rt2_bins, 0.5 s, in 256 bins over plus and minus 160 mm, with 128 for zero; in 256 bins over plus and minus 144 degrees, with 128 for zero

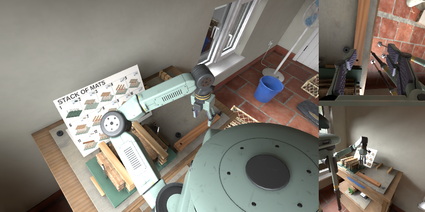R 202 -416 217, -27 -8 -96, -91 34 23, 66. Base. Camera 294 171 891, 13 -64 -76, -94 -31 11

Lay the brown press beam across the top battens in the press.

0 118 113 70 125 115 130 115 128 128 128
